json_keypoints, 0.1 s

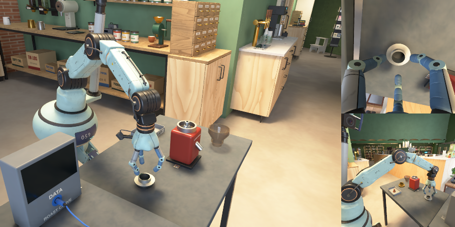R 567 -219 75, 0 0 -100, 14 99 0, 60, tips 0 -38 146, 33 19 147, -33 19 146. Base. Camera 1003 -848 626, -44 80 -40, 86 50 5
{"arm": {"points": [567.1, -219.1, 195.5, 561.6, -259.0, 75.6, 572.9, -180.0, 75.4], "thumb": [0.0, -37.8, 146.3], "index": [32.6, 19.1, 146.8], "middle": [-32.9, 19.3, 146.3]}, "base": [0.0, 0.0, 0.000]}

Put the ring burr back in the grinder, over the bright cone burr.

{"arm": {"points": [567.0, -219.1, 176.5, 561.4, -258.9, 56.6, 572.6, -180.0, 56.4], "thumb": [0.0, -37.9, 146.3], "index": [32.4, 18.6, 146.7], "middle": [-32.9, 19.4, 146.2]}, "base": [-0.1, 0.2, 0.000]}
